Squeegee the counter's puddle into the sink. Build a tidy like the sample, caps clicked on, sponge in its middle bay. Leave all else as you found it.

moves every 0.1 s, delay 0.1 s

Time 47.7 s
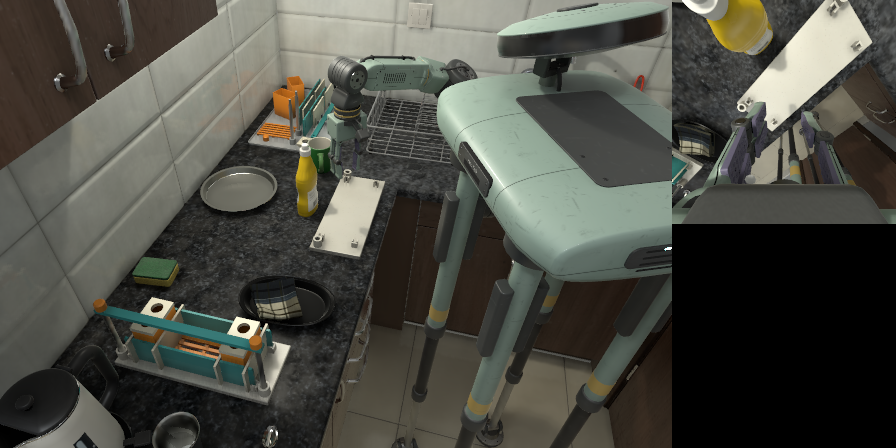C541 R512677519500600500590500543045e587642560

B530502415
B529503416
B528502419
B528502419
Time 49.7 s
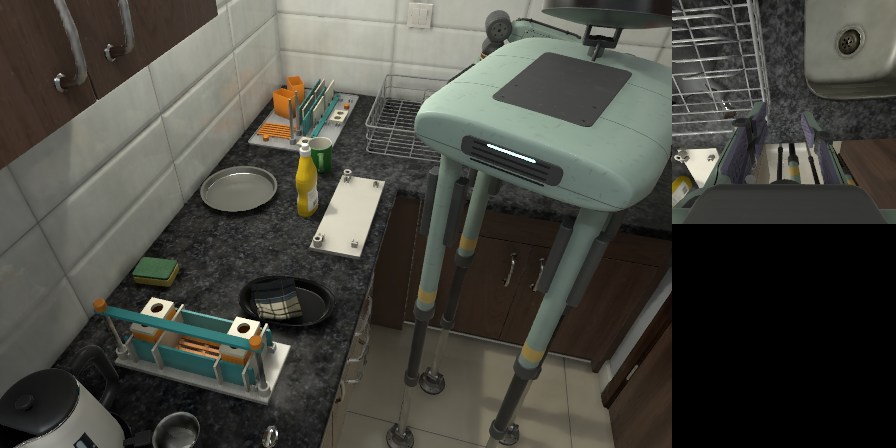C541 R612677589500600500594500467045e695642566

hold
hold
hold
hold
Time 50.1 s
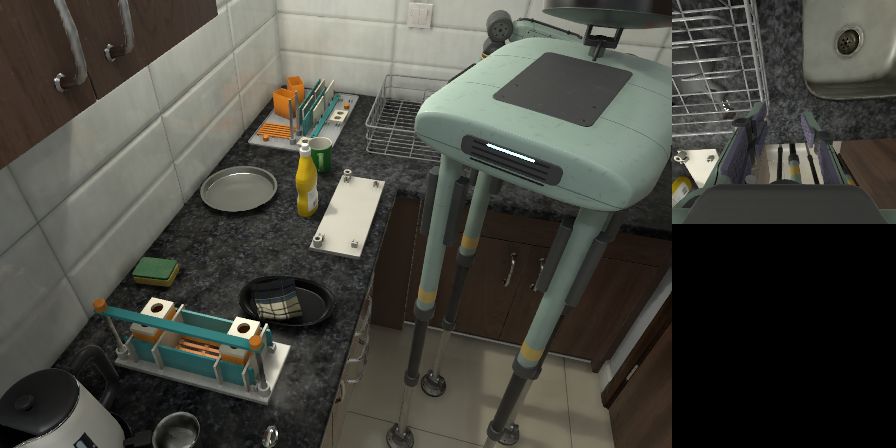C541 R612677589500600500594500467045e695642566

R496499506500494500500e496493500
R491498514500487500500e491488502
R486497521500480500500e484494510
R482497526500475500500e478503518
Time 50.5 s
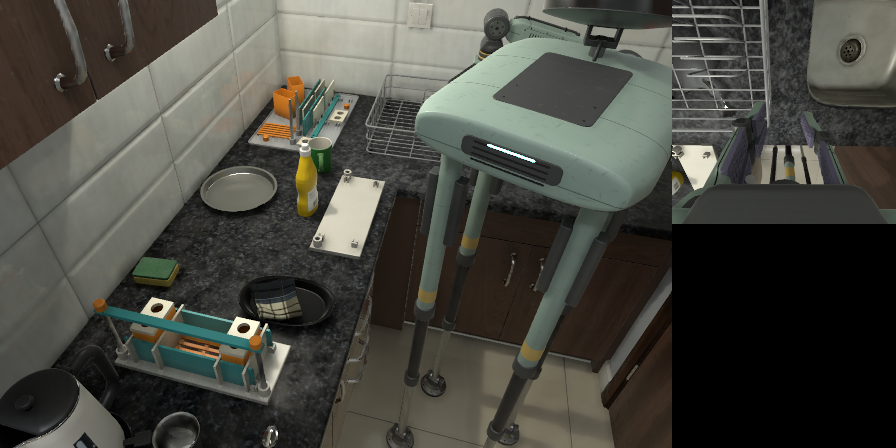C541 R610677593500600500598500478045e694640566

R480497530500471500500e474507521
R480497531501470500500e473505519
R479496532501469500500e474495513
R479496532501469500500e473493512
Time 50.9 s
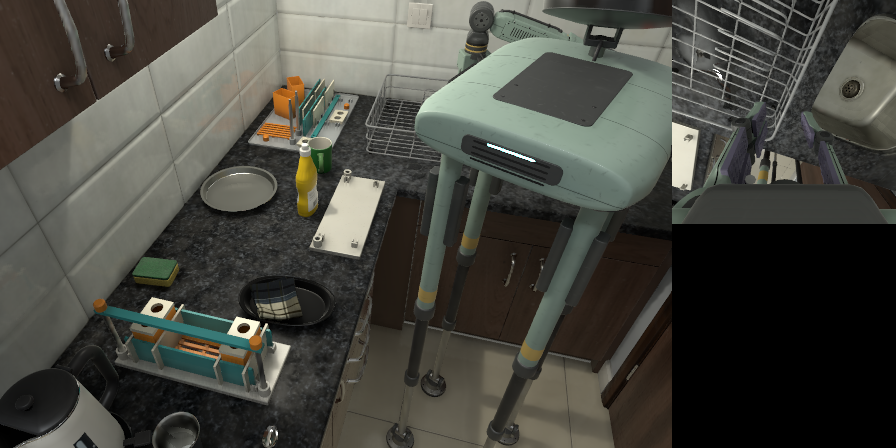C541 R601675607500600499597500524045e681640575

R479496532501469500500e471498513
R479496532501469501500e470505515
R479496532501469501500e468507515
R478496532501469500500e468504512
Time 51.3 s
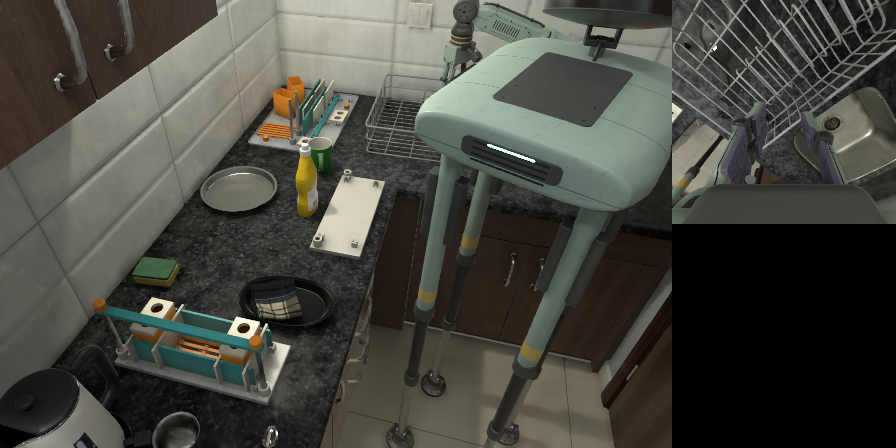C541 R592673620500600499578500563045e669641581

R478497532501469500500e465502511
R479496532501470500500e465501509
R481496529501472500500e466501507
R484497525501475500500e470499504
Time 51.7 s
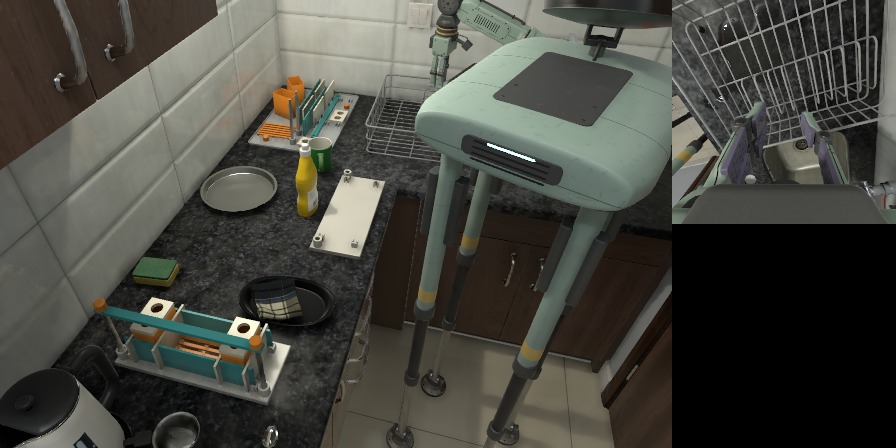C541 R584672632500600499545501589045e654642585

R487497520501480500500
R491498514501487500500
R495499507501493500500
hold
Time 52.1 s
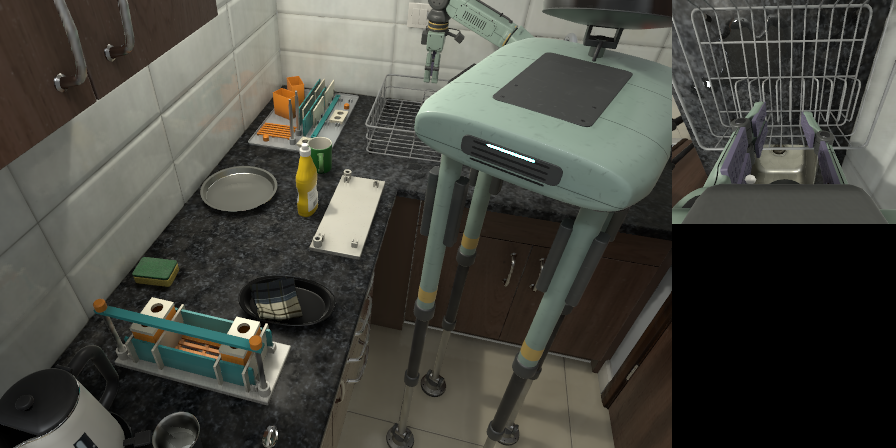C541 R580671638501600499526501597045e646642586

hold
hold
R500511500
R500523500
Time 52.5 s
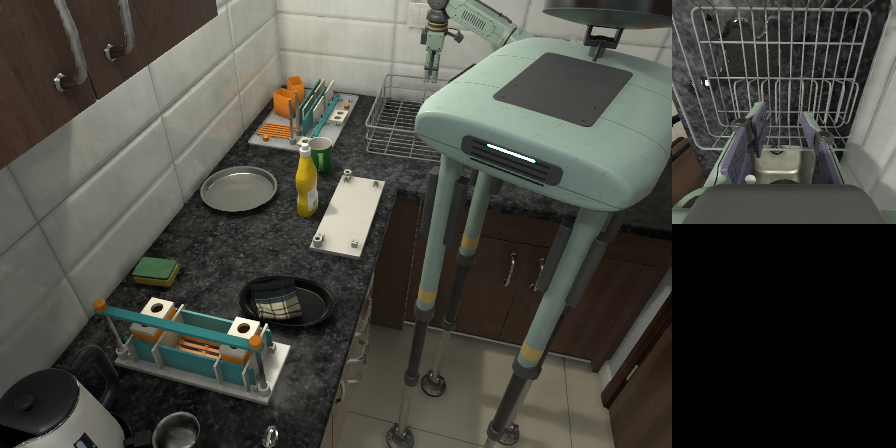C541 R580671639500600500525500597045e646642586

R500538500
R499545499e514522504
R499551499e514524504
R500552499e512526504
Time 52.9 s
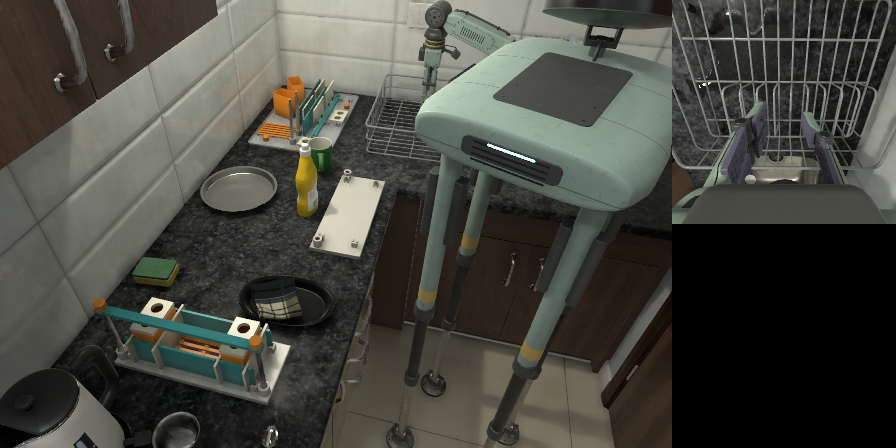C541 R580690638501600500525500597045e651651588

R499547499500500501500e511526503
R500539499e508519502
R500526499e505512501
R500520500
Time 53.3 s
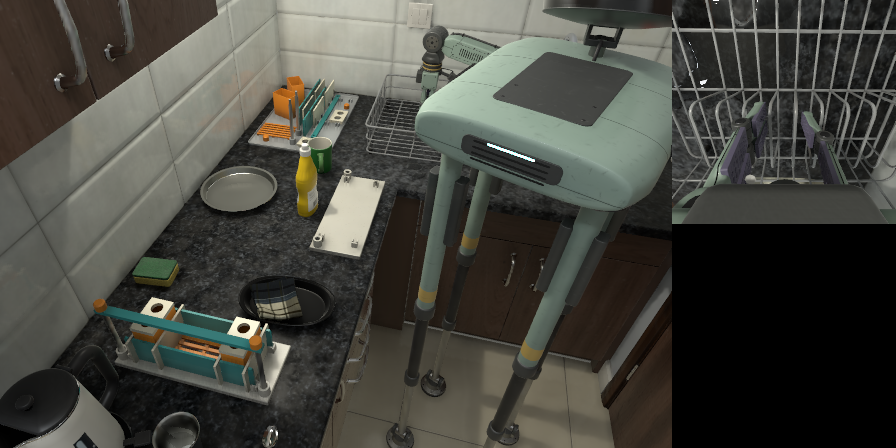C541 R579705638500600500525500597045e654658589

R500510501
R500504500
hold
hold
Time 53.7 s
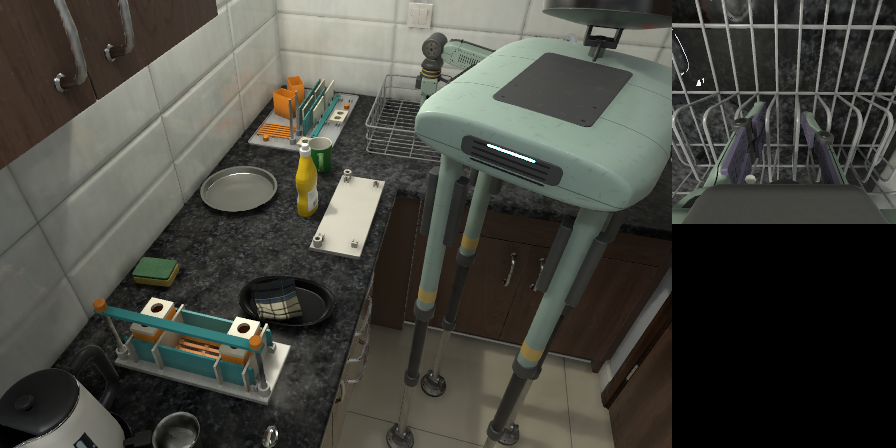C541 R579709638500600500525500597045e654661589

R500500500500500500460
R500500500500500500460
R500500500500500500460
R500500500500500500461
